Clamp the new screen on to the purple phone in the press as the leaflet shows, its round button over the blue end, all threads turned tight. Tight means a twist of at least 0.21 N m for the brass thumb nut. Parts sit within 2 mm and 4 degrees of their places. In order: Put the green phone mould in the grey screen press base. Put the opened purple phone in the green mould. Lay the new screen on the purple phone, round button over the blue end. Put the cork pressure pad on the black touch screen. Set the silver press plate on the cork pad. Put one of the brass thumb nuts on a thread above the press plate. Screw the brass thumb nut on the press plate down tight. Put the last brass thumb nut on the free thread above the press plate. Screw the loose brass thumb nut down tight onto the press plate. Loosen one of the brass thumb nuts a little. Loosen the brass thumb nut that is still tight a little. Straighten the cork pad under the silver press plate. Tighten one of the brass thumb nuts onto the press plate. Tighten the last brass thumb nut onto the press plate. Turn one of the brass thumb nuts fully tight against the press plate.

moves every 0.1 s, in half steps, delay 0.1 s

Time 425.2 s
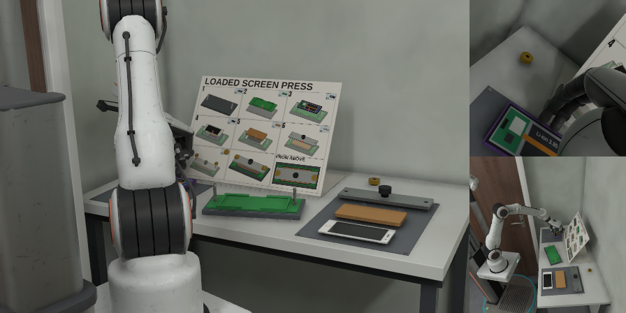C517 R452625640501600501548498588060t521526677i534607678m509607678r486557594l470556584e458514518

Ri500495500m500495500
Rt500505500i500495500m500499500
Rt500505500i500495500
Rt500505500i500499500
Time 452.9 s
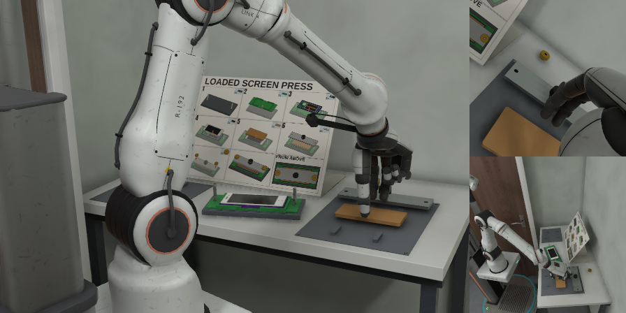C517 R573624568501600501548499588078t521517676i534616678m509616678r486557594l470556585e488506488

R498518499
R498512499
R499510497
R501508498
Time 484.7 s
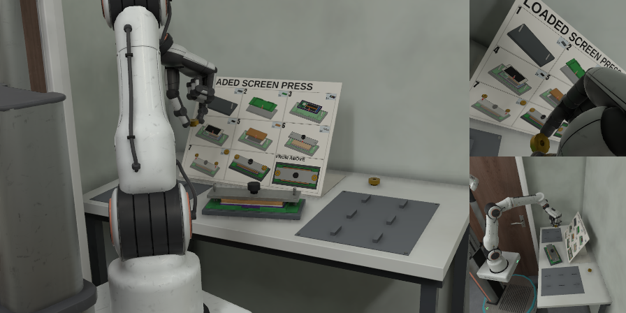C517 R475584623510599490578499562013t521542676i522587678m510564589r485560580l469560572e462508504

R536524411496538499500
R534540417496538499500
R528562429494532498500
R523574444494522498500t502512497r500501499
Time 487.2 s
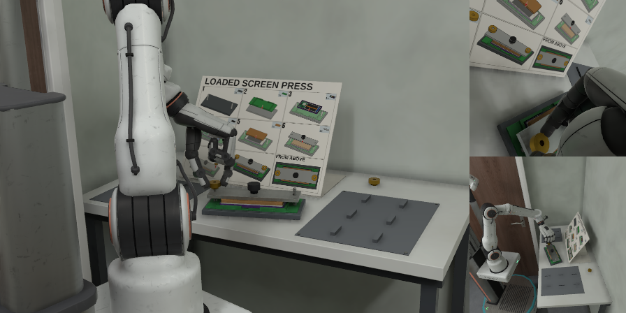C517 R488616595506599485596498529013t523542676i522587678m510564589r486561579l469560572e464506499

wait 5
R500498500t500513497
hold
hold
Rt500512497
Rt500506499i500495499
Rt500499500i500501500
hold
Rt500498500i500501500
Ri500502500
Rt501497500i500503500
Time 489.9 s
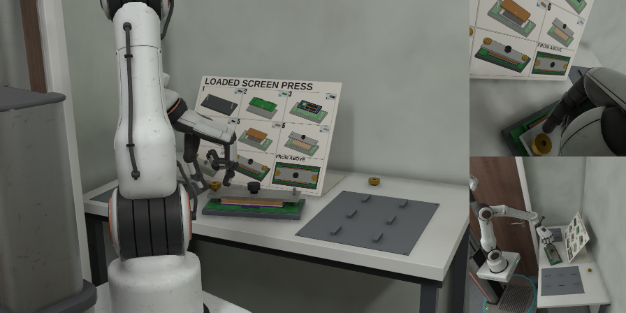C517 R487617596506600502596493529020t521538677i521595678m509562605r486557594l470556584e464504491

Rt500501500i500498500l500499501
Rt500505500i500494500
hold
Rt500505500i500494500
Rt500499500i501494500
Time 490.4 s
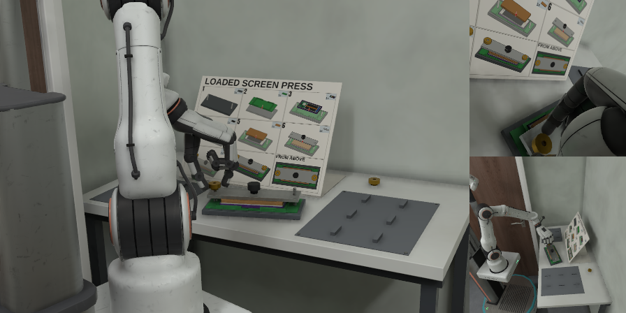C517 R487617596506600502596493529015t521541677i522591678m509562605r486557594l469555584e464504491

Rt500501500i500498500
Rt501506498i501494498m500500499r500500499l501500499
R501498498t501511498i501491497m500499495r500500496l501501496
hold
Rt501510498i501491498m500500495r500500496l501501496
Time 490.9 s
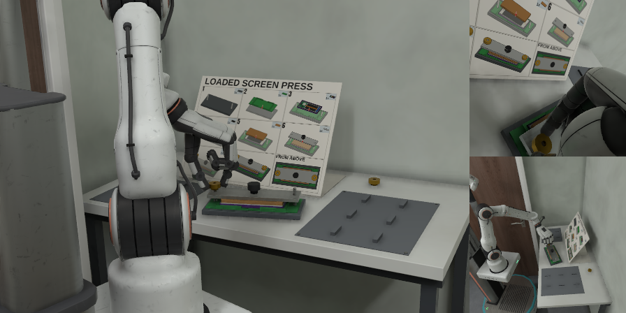C517 R487617596506600502596493529012t521542677i522588678m509562603r486557592l470556583e464504491

Rm500500495r500500496l501501497
Ri501490497r500500496l501501497
Rt501510497m500500496r500501496l500501497
Rt501511497m500500496r500501496l500501497
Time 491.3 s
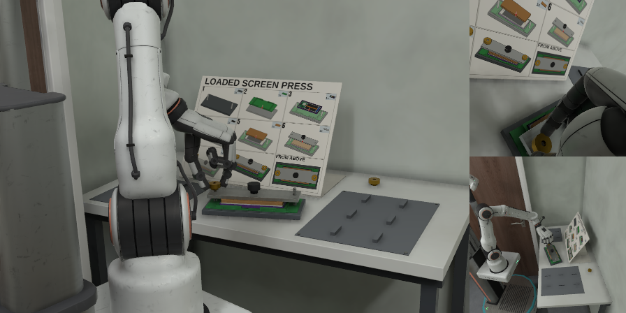C517 R487617596506600502595493529012t521542677i522588678m509562597r486557587l470557578e464504491

Rm500500496r500501496l500501497
Ri502490497m500500496r499501496l500501497
Ri502489497m500501497l500501497
Rt501512497m500501497r499502498
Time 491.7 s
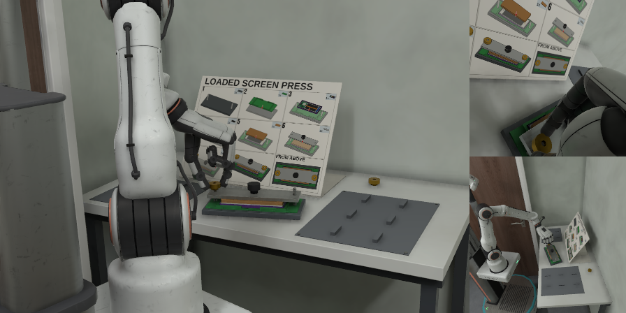C517 R487617596506600502595493529012t521542677i522588678m510562592r486558582l470559574e464504491

Rm500502498
Rr500502499
Ri501488497r500502499
hold
Rt501513497
Ri502488496
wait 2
Rt501514496i502486496
Rt501505499i501495499m500500502r500499502l500500501
Rt500495500i500505500m500499503r500499503l500499502
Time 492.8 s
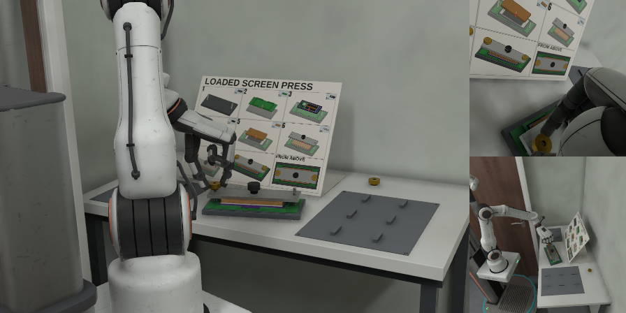C517 R487617596506600502596493529012t521543677i522587678m510564589r486561580l469559572e464504491

Rt497495500i502504500m500499504r500499503l501499503
Rt491498500i509502500m500500504r500500503l501499503
Rt484504500i515496500m500500503r500500503
Rt483509500i516492500m500500503l501500502
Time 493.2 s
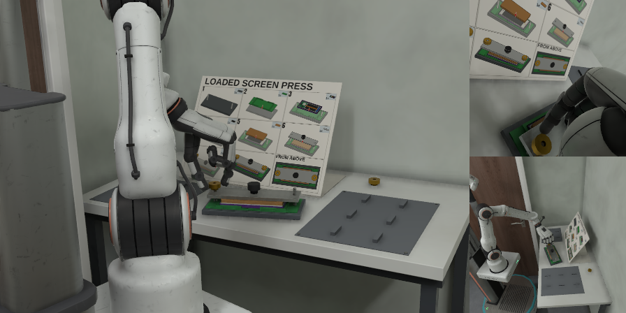C517 R487617596506600502596493529017t512539677i532590678m510564594r486560584l469558576e464504491

Rt489510500i510491500r500499502
Rt499511500i501490499l500500502
Rt508512499i495488497m500500501r500500501
Rt511513498i493487496m500500501r500500501
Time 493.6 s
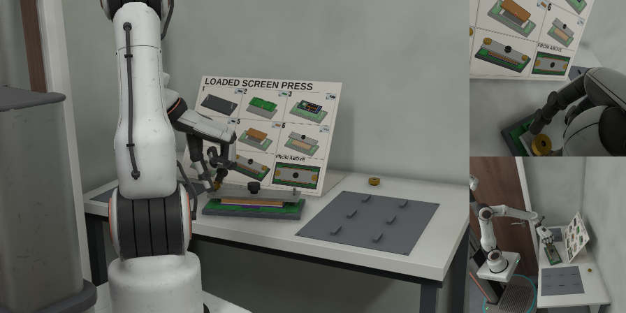C517 R487617596506600502596493529000t503551677i539579678m510563596r486559586l469558578e464504491

Rt511507499i494492497m500500501
Rt511506499m500500501r500500501
Rt513506499i494492497
Rt513508498i494492496l501500501
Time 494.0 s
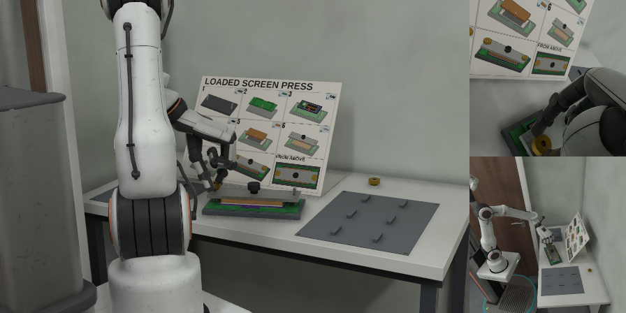C517 R487617596506600502596493529002t506549677i537580678m510563597r486559587l469558578e464504491

Rt514508498i493492496m500500501
Rt514510497i492491496
Rt514511497i493490496
Rt512512496i494488496
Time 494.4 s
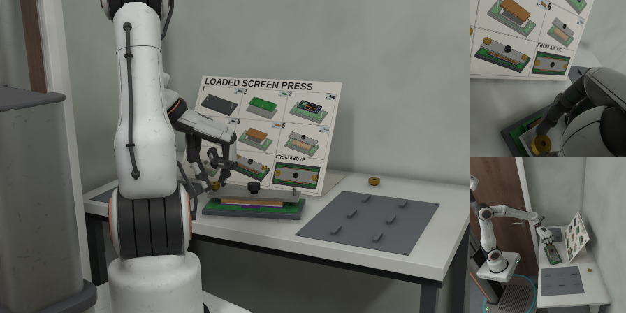C517 R487617596506600502596493529010t515544677i527586679m510563598r486559588l470558579e464504491

Rt511514496i497488496
Rt504498500i497502500
Rt502496500i499505500r500500501
Rt500495500i501505500
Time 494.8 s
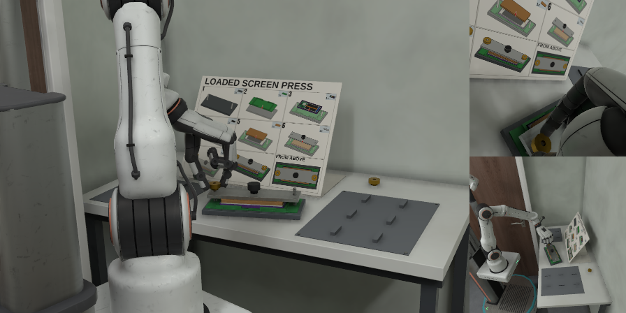C517 R487617596506600502595493529013t521542677i522588679m510563598r486559588l470558579e464504491

Rt494498499i506502499
Rt487502500i513498500
Rt483508500i516493500
Rt485509500i513492500
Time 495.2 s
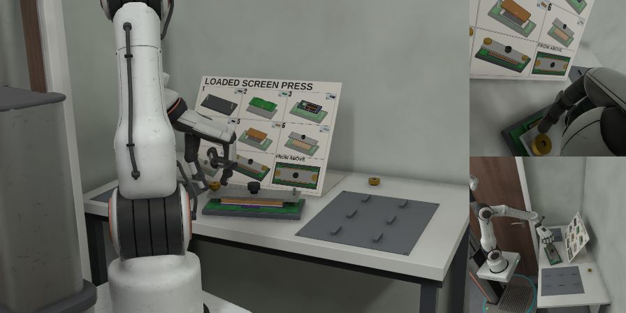C517 R487617596506600502596493529016t511540677i532590678m510563598r486559588l470558579e464504491

Rt495510499i505491499
Rt505511499i497489498
Rt511513499i493487497
Rt512508500i494491497
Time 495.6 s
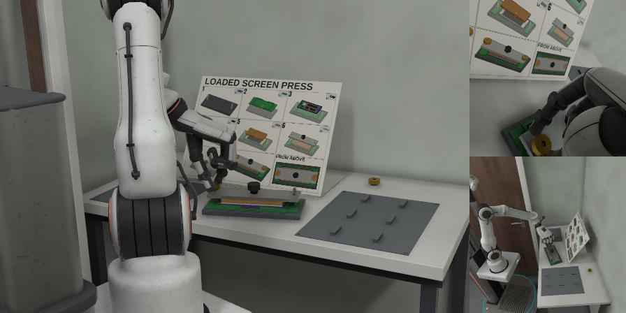C517 R487617596506600502596493529000t504551677i539579678m510563598r486559588l470558579e464504491

hold
Rt512507499i494492497
Rt513507498i493492496
Rt514507498i492492496
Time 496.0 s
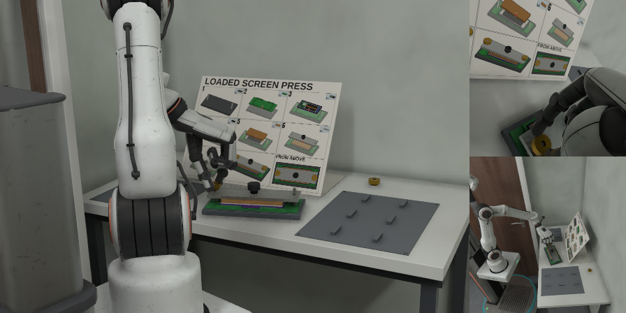C517 R487616596506600502596493529004t507548677i535582679m510563598r486559588l470558579e464504491

Rt515509497i493491496
Rt515511497i493490496
Rt514512496i494488495
Rt513514496i496487496
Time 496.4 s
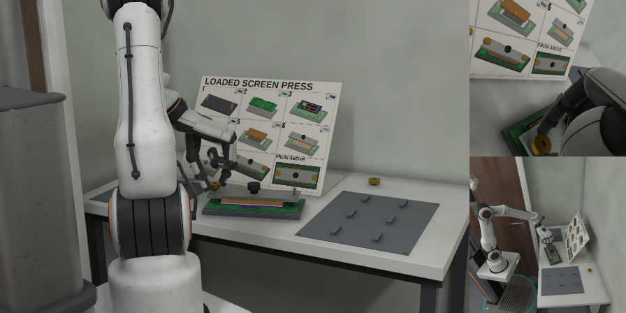C517 R487617596506600502596493529011t515543677i526587679m510563598r486559588l470558579e464504491

Rt505500499i497500499
Rt501497500i499503500
Rt500495500i500504500
Rt497497500i504503500
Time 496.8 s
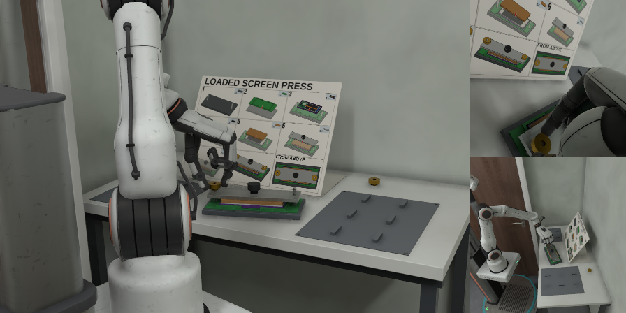C517 R487617596506600502595493529016t521540677i522590678m510563598r486559588l470558579e464504491

Rt490500500i510500500
Rt484506500i516495500
Rt484509500i515491500
Rt491510499i508491499
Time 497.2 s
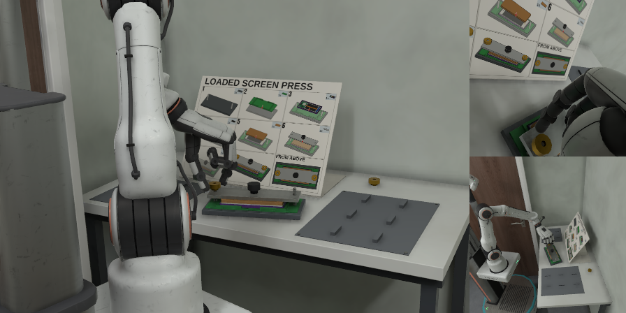C517 R487617596506600502596493529013t507542677i536588679m510563598r486559588l470558579e464504491

Rt501511499i499490498
Rt509513499i494488497
Rt510512499i493487497
Rt511507500i495491498
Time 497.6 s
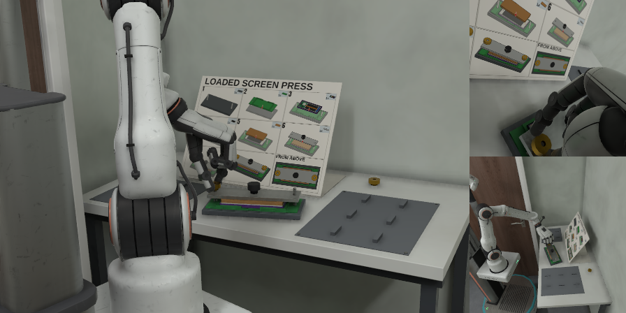C517 R487617596506600502596493529000t504551677i538579678m510563598r486559588l470558579e464504491

Rt512507499i495492497
Rt513507498i494492496
Rt513508498i493492496
Rt513509497i492492495
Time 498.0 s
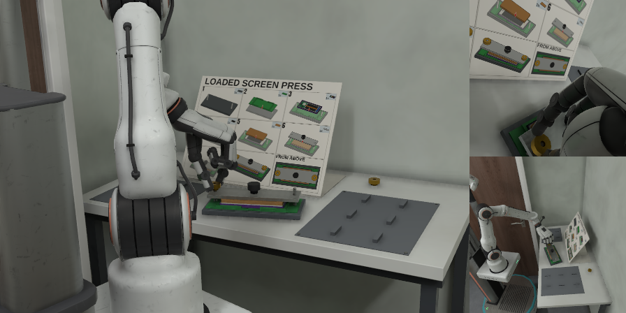C517 R487617596506600502596493529005t509547677i534582679m510563598r486559588l470558579e464504491

Rt514510497i493491496
Rt514511496i494489495
Rt512512496i495488496
Rt510513496
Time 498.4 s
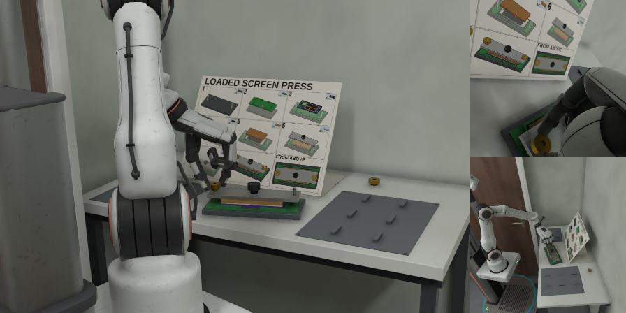C517 R487617595506600502596493529010t517544677i526586678m510563598r486559588l470558579e464504491

Rt503498500i497503500
Rt501495500i499505500
Rt499495500i501505500
Rt493498500i508502500
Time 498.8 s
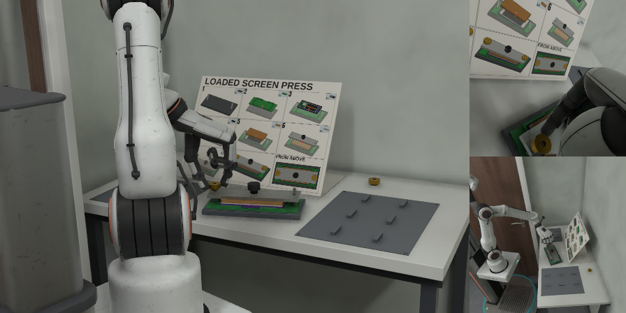C517 R487617596506600502595493529016t521540677i522590678m510563598r486559588l470558579e464504491

Rt486503500i514497500
Rt483508500i516492500
Rt487510500i511491500
Rt497511500i503491499
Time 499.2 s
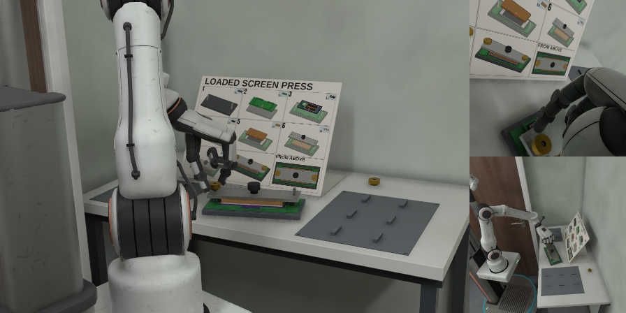C517 R487617596506600502596493529008t502545677i540584678m510563598r486559588l470558579e464504491

Rt507512499i496489497
Rt511513498i493487496
Rt511507499i494491497
Rt512507499
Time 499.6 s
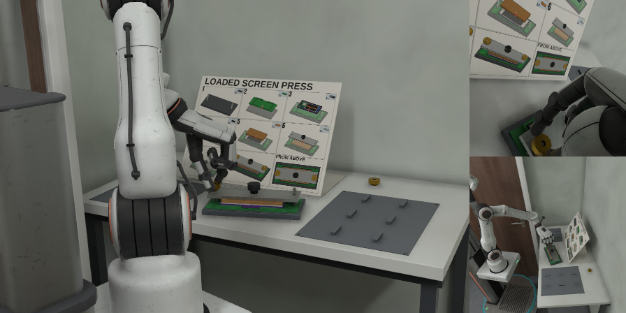C517 R487617596506600502596493529000t504551676i538579678m510563598r486559588l470558579e464504491

Rt512507499i494492497
Rt513507498i493492496
Rt514508498i493492496
Rt515510497i493491496
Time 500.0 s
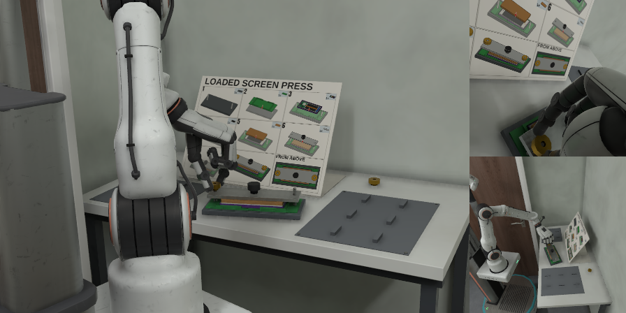C517 R487617596506600502596493529007t509546677i532584678m510563598r486559588l470558579e464504491

Rt515511497i494490496
Rt514513496i494488496
Rt512514496i496487496
Rt506499500i497501500
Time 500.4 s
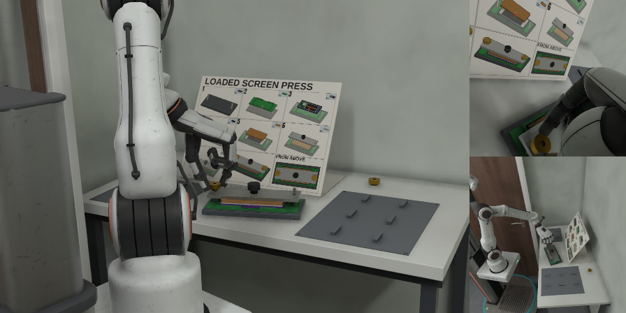C517 R487617595506600502596493529012t518543677i524587679m510563598r486559588l470558579e464504491

Rt502496500i499503500
Rt500496500i500504500
Rt496498499i505502499
Rt489502500i512499500
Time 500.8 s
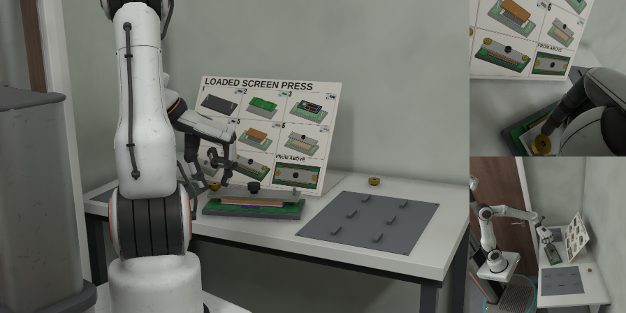C517 R487617596506600502596493529018t520539677i523591678m510563598r486559588l470558579e464504491

Rt483506500i516494500
Rt484509500i514492500
Rt493510499i507491499
Rt503511499i498490498
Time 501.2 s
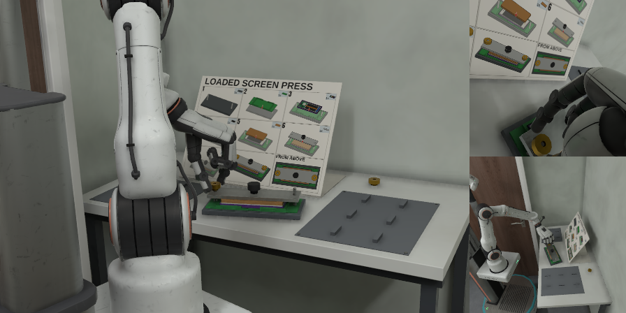C517 R487617596506600502596493529005t501547677i541583678m510563598r486559588l470558579e464504491

Rt510513499i493487497
Rt512508500
Ri495491497
Rt512507499i495492497
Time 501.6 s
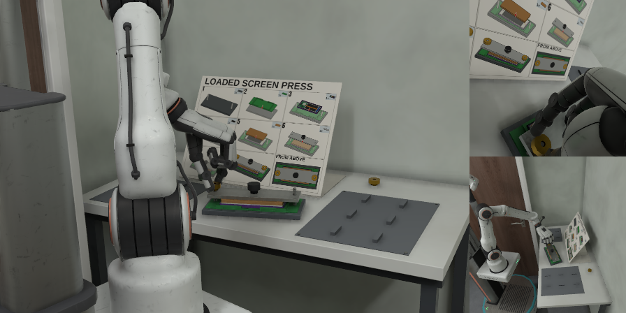C517 R487616596506600502596493529001t506550677i538580678m510563598r486559588l470558579e464504490

Rt512508498i493492496
Rt513508498i493492496
Rt513509497i492491496
Rt514510497i493490496
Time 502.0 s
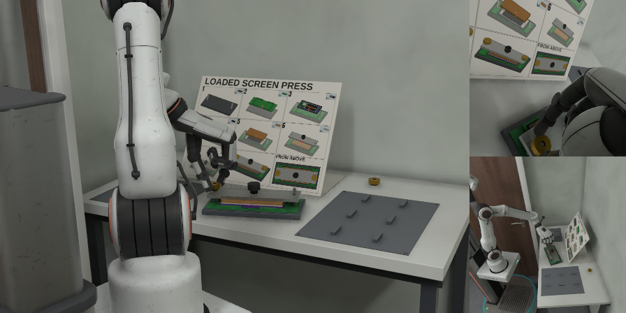C517 R487617596506600502596493529007t510546677i533584679m510563598r486559588l470558579e464504491

Rt513512496i494489495
Rt512513496i496488496
Rt505499500i496501500
Rt502497500i498503500
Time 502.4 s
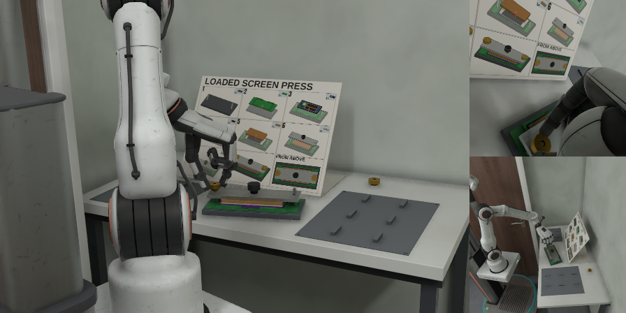C517 R487617595506600502596493529012t520543677i523587679m510563598r486559588l470558579e464504491

Rt501495500i499505500
Rt498496499i502504499
Rt491499500i509501500
Rt485505500i515496500
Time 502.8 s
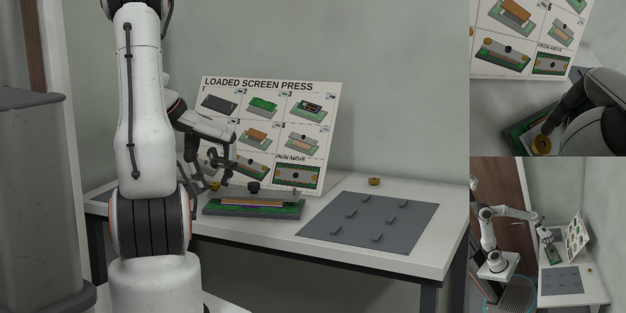C517 R487617596506600502596493529019t518538677i526592678m510563598r486559588l470558579e464504491

Rt483509500i516492500
Rt490510500i510491500
Rt499510500i501490499
Rt508512499i495488497
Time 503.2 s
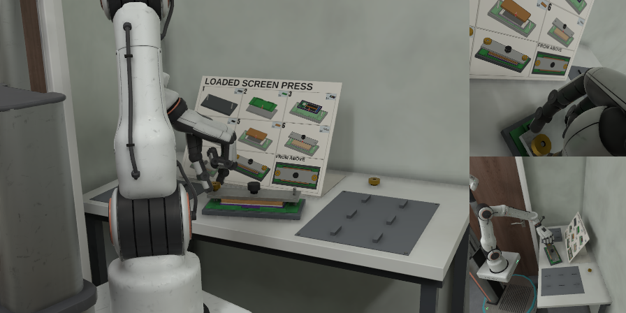C517 R487617596506600502596493529005t502547677i541583678m510563598r486559588l470558579e464504491

Rt511513498i493487496
Rt511507499i494491497
Rt511507499i494492497
Rt512507499i494492497
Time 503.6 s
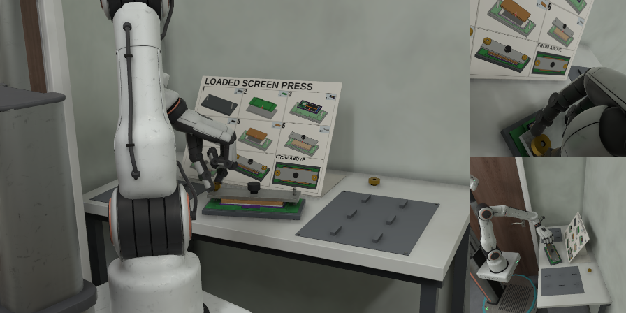C517 R487617596506600502596493529001t506550677i537580678m510563598r486559588l470558579e464504491

Rt513508498i494492496
Rt514509497i493492496
Rt515510497i493491496
Rt515511497i493490496
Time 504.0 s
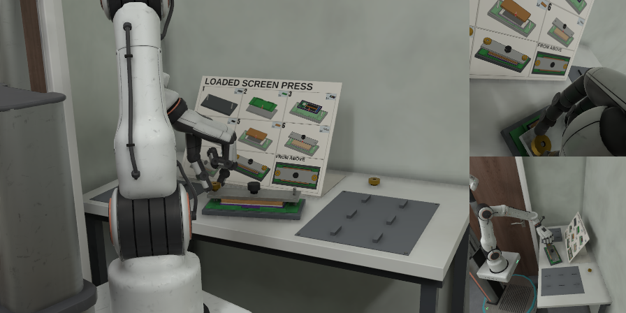C517 R487617596506600502596493529009t512545677i530585679m510563598r486559588l470558579e464504491

Rt513513496i494488495
Rt511514496i496487496
Rt504499500i497501500
Rt503496500i500504500
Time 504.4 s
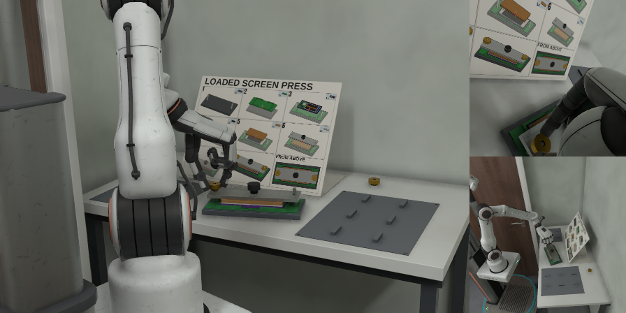C517 R487617595506600502596493529012t520542677i522588678m510563598r486559588l470558579e464504491

Rt501496499i501504499
Rt495498499i506502499
Rt487502500i513498500
Rt482507500i516493500
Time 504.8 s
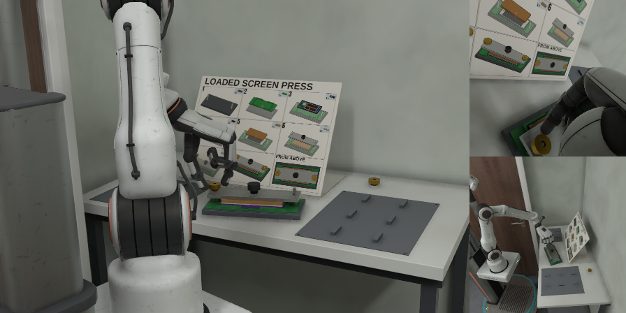C517 R487617596506600502596493529018t515539677i529591678m510563598r486559588l470558579e464504491

Rt485509500i513491500
Rt495510500i505491500
Rt505512499i497489498
Rt511514499i493487497
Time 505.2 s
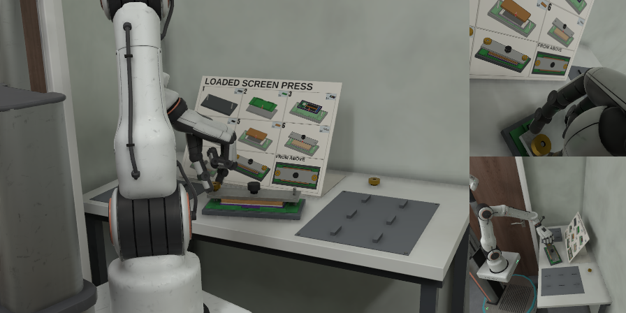C517 R487617596506600502596493529001t503550677i540580678m510563598r486559588l470558579e464504491

Rt512509500i494490497
Ri494491497
Rt513508499i494491496
Rt513508498i493492496
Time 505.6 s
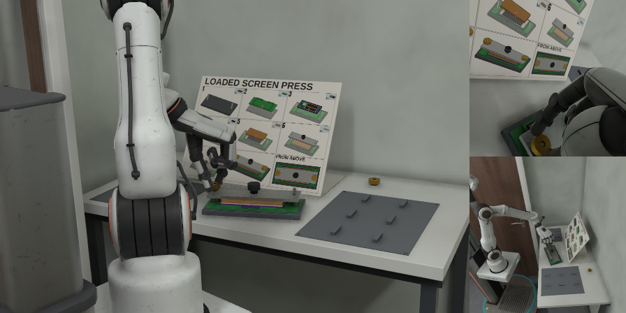C517 R487616596506600502596493529003t506548678i537581679m510563598r486559588l470558579e464504491

Rt514509497i493491496
Rt514510496i493490495
Rt513511496i493489495
Rt512512496i494488495
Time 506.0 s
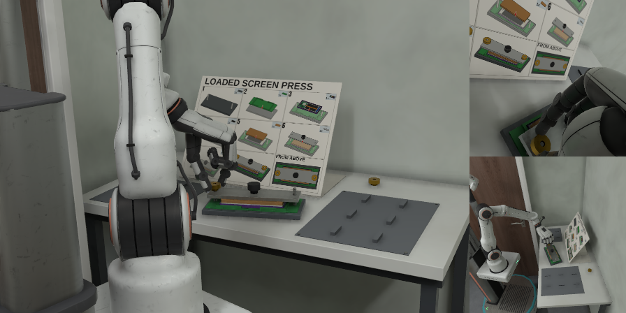C517 R487617595506600502596493529010t515544677i528586678m510563598r486559588l470558579e464504491

R500498500t510513496i495488496
Rt504499500i497501500
Rt502496500i499504500
Rt501495500i500505500
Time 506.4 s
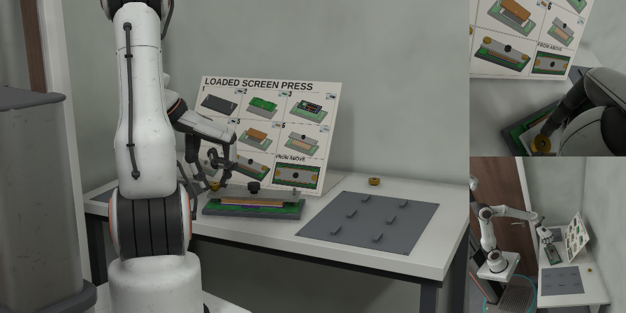C517 R487617595506600502596493529013t520542677i522588678m510563598r486559588l470558579e464504491

Rt497497500i503503500
Rt489500500i510500500
Rt483506500i515495500
Rt483509500i515492500
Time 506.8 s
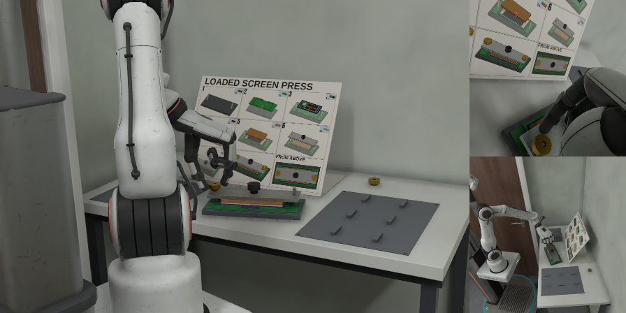C517 R487617596506600502596493529016t510540677i533590678m510563598r486559588l470558579e464504491

Rt491510500i508491500
Rt502511499i500490498
Rt509513499i494487497
Rt511512498i493488496
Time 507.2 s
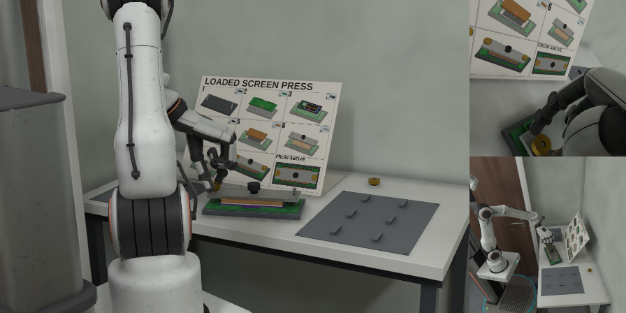C517 R487617596506600502596493529000t503551677i540579677m510563598r486559588l470558579e464504491

Rt512507499i495492497
Ri495492497
Rt513507499i494493497
Rt513508498i493492496
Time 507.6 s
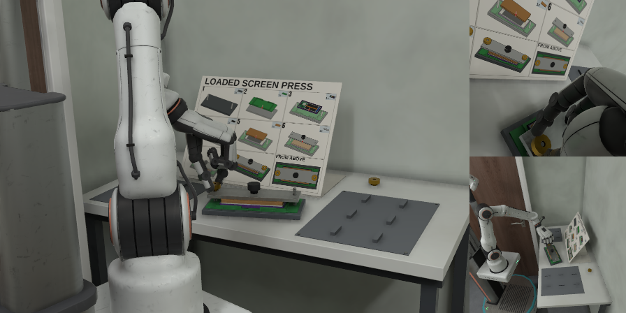C517 R487617596506600502596493529003t506549677i536581678m510563598r486559588l470558579e464504491

Rt514508497i492492496
Rt515510497i493491496
Rt515511497i494489496
Rt513513496i496488496
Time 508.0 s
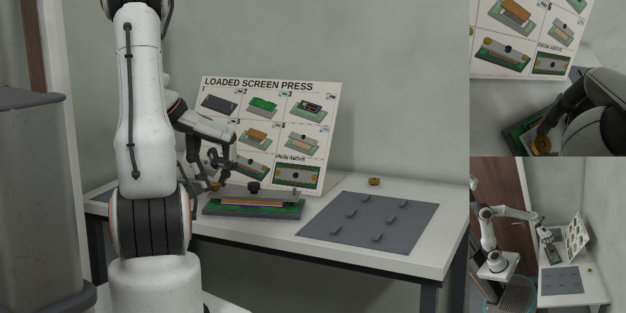C517 R487617596506600502596493529011t515543677i527586679m510563598r486559588l470558579e464504491

Ri497487496
Rt503498500i497503500
Rt502496500i499505500
Rt499496500i501505500
